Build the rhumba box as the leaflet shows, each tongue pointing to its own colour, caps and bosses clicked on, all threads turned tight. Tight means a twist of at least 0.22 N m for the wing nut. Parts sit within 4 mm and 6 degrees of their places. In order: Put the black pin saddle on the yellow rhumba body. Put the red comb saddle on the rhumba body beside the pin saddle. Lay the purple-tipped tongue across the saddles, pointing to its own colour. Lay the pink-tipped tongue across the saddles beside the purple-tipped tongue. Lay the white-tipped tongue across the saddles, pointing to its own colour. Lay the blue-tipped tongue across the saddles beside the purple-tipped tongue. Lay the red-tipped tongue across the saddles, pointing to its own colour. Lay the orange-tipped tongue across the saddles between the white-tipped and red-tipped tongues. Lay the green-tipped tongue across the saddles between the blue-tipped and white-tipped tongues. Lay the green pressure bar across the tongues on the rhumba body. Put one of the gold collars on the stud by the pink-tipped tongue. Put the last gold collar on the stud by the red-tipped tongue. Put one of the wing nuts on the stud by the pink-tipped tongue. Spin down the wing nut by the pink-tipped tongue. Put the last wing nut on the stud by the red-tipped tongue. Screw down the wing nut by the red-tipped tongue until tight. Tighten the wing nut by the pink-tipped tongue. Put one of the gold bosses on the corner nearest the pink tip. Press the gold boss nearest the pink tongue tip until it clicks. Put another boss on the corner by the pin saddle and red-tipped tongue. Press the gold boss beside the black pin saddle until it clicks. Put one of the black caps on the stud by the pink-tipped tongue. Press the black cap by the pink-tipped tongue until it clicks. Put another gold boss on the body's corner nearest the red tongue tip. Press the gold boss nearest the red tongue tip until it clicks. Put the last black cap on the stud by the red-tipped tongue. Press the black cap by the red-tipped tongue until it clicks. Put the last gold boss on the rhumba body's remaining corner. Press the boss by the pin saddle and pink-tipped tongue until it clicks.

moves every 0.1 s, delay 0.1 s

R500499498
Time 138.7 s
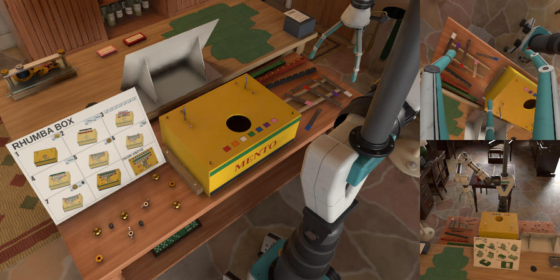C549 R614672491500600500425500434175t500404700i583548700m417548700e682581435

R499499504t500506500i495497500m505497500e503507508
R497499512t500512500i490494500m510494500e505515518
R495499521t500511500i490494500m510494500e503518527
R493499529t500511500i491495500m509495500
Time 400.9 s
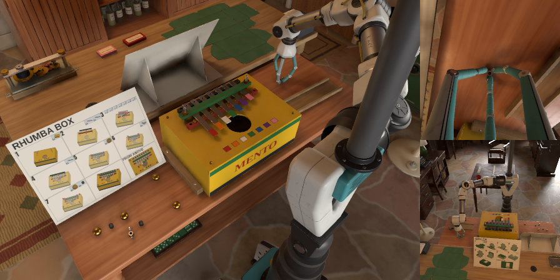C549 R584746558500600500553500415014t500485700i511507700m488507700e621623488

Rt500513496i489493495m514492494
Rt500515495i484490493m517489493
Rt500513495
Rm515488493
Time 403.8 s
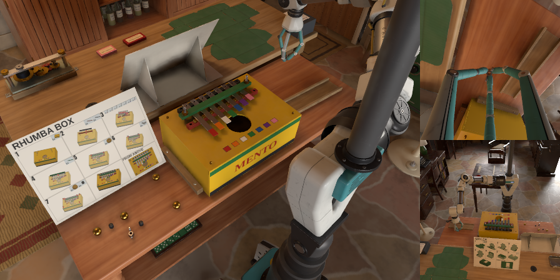C549 R585715558500600500552500414011t500487699i509505698m489506699e628609482

R520481500500507500500
R525479500500508500500
R529476500500510500500
R533475499500511499500
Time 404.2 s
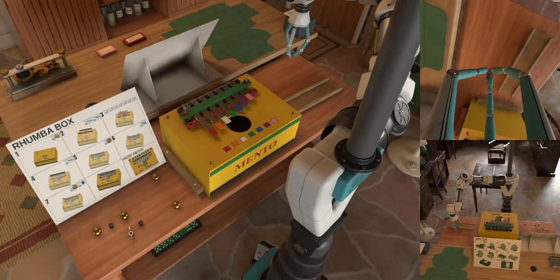C549 R590711558500600500546500411011t500487699i509505698m489506699e631607480

R535474497500513499500
R537474496500513499500e520495490
R540474494500514500500t499510497i494495498m511490495e523494487
R542475492500515500500
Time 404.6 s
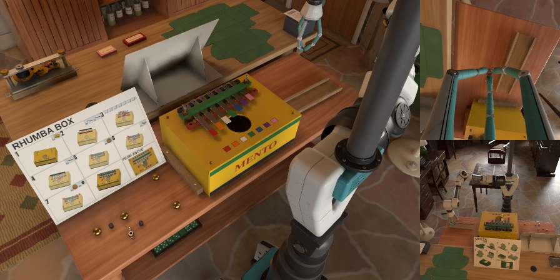C549 R602702558500600500533500406011t500487699i509505698m489506699e638605477

R542476490500516500500
R542479488500517499500
R541481486500517499500
R540484484500517499500
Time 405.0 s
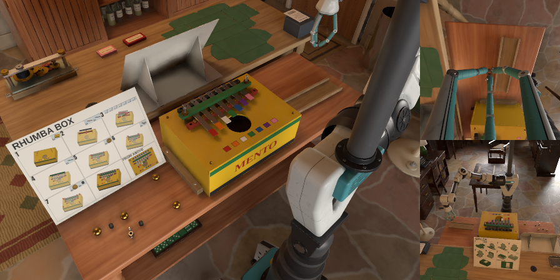C549 R616696556500600500516500401011t500487699i509505699m489506699e647603471

R539487482500517499500
R536490481500517500500e530508483
R534493480500517500500e531512484
R530496479500516500500e530514484
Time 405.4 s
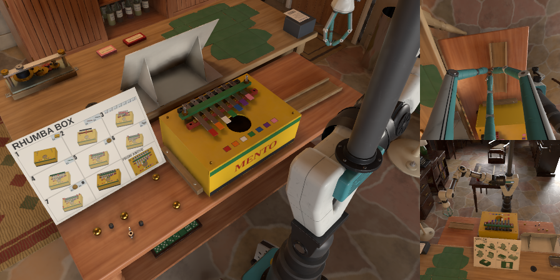C549 R628692551500600500497500400011t500487699i509505699m489506699e657602465

R527499479500516499500e528515485
R523501478499516499500e525515485
R520504477499516499500e524517486
R516506477500515500500e524519486
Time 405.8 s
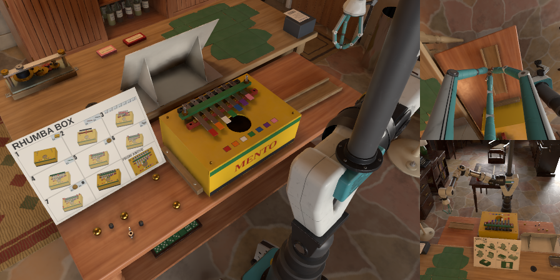C549 R636692545500600500480500402011t500487699i509505699m489506699e667606459

R512509476500515500500e524521486
R507511476500515500500e522524489
R502512477499515500500t499511497i495495498m511489495e520526490
R496513478499514500500e518530493
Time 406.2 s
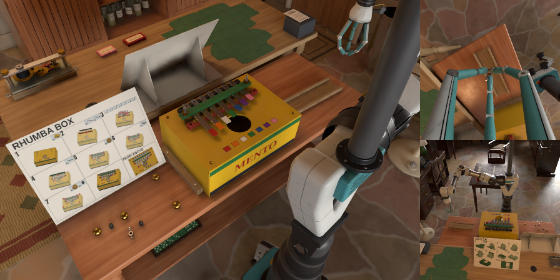C549 R640695539500600500464500407011t500487699i509505699m489506699e675610453

R491513480500513499500e516532495
R486512481500511499500e513534498
R481510483500510500500e510535501
R477508486500509500500e506535505
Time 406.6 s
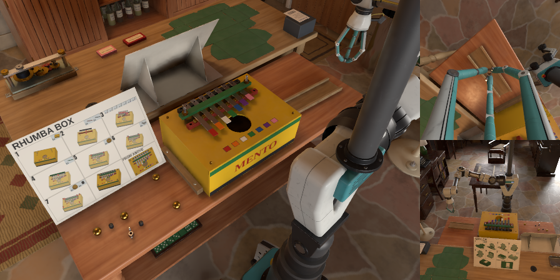C549 R638700533500600500451500413011t500487699i510505699m490506699e680618450

R474505488500508500500e502535509
R473503490500507500500e499533511
R472500491500507500500e497529511
R471497492500506500500e495527512
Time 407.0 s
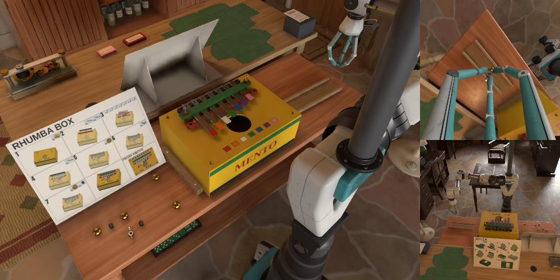C549 R630702529500600500444500417011t500487699i510505699m490506699e682628452

R471495493500505500500e493524513
R471493494500504500500e490522516
R473491495500504500500e489518516
R474489496500504500500e488514516
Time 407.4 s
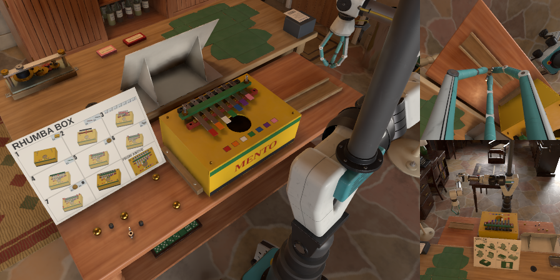C549 R622701528500600500440500420011t500487699i510505699m490506699e680636455

R475488496e489511515
R476487497500503500500e488509514
R478486497500503500500
R480486498500503500500
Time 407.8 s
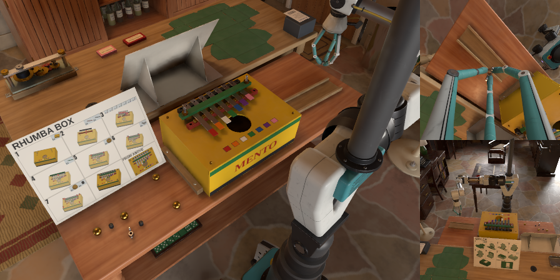C549 R614698527500600500436500423011t500487699i510505699m490506699e677640460

R482486498500503500500
R484486498
R486487498500502500500
R488487498
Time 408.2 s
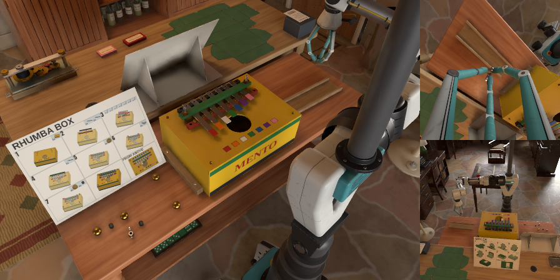C549 R608694527500600500434500425011t500487699i510505699m490506699e673642464

R489489498500502500500
R491490498e495499506
R493492498e496498505
R495494498e497498503
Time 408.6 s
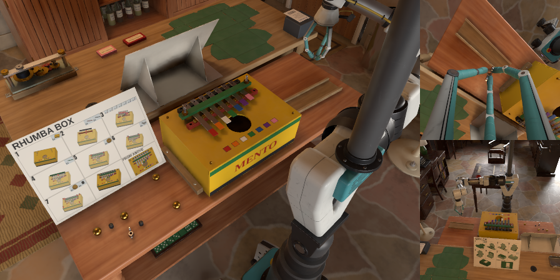C549 R605691526500600500433500426011t500487699i510505699m490506699e671642466

R497495498e499499502
Re500500501
hold
hold
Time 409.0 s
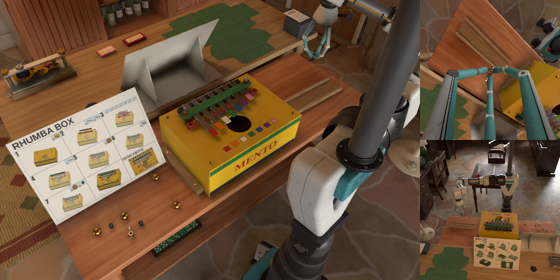C549 R604690526500600500433500426011t500487699i510505699m490506699e670642467

hold
hold
R497490498500501500500
R492483496500502500500
R477482490500506500500
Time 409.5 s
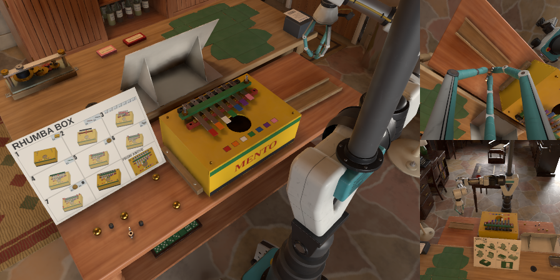C549 R604689526500600500432500426011t500487699i510505699m490506699e670642467

R463488484500510500500
R448494479500514500500
R440498477500516500500
R435500475500517500500
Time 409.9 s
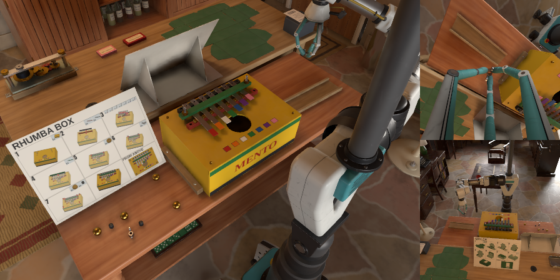C549 R592685522500600500425500434011t500487699i510505699m490506699e664642471

R433501474500517500500
R433501473500517500500e458505524
R433501473500518501500
R434501473500518501500e455499521
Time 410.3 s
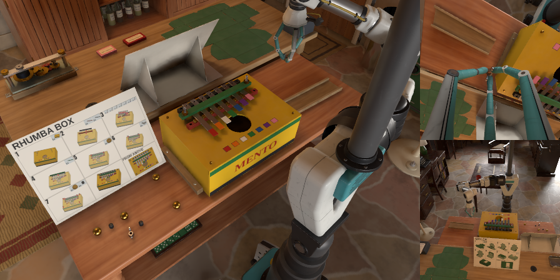C549 R572686515501600500414500449011t500487699i510505699m490506699e652645479

R434502473500518501500e455494519
R434501474500517500500e455487517
R436502475500517500500e454487515
R444503477500515500500
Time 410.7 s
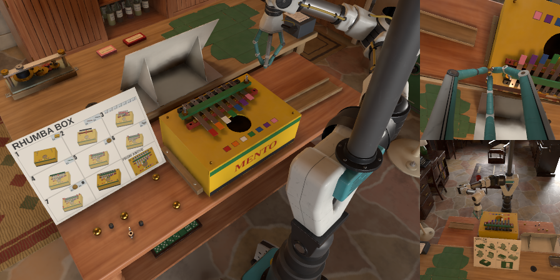C549 R551687507500600500406500466011t500487699i510505699m490506699e637643486

R455507481500512501500
R470509487500508501500
R484511492
R493508496
